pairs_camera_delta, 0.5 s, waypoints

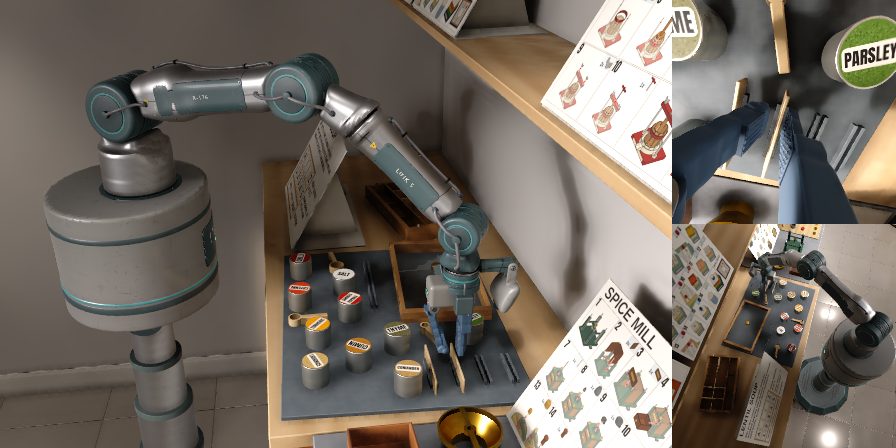R 228 232 1335, 2 90 44, 100 -4 3, 17. Base. Camera 847, -4 -90 -43

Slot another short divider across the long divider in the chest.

position x=-2 y=+17 z=+8 rotation rx=-0.2 ry=+0.1 rz=-0.2 | base forward=+0 left=+0 turn_left=+0.0
